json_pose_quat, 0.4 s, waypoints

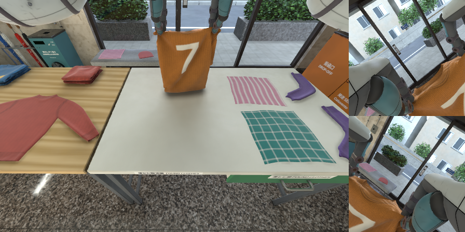R 819 -144 1132, 34 8 -94, 92 20 35, 0, tips 20 46 153, 27 64 154, 7 62 154. L 819 51 1128, 33 -7 -94, -92 20 -34, 0, tips 21 -45 153, 30 -61 155, 5 -59 154. Base. Head 0 48. Camera 245 0 1276, 67 0 -74, 0 -100 0
{"right": {"position": [0.819, -0.144, 1.132], "rotation": [0.108, 0.618, 0.766, 0.140], "gripper": 0.000, "thumb": [0.020, 0.046, 0.153], "index": [0.027, 0.064, 0.154], "middle": [0.007, 0.062, 0.154]}, "left": {"position": [0.819, 0.051, 1.128], "rotation": [0.110, -0.619, 0.766, -0.133], "gripper": 0.000, "thumb": [0.021, -0.045, 0.153], "index": [0.030, -0.061, 0.155], "middle": [0.005, -0.059, 0.154]}, "base": [0.000, 0.000, 0.000], "head": [0.003, 0.838]}

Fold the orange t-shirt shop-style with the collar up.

{"right": {"position": [0.866, -0.145, 1.176], "rotation": [0.131, 0.615, 0.760, 0.165], "thumb": [0.025, 0.077, 0.139], "index": [0.029, 0.043, 0.145], "middle": [0.007, 0.052, 0.149]}, "left": {"position": [0.867, 0.052, 1.172], "rotation": [0.128, -0.615, 0.762, -0.158], "thumb": [0.025, -0.078, 0.139], "index": [0.028, -0.039, 0.144], "middle": [0.007, -0.050, 0.149]}}
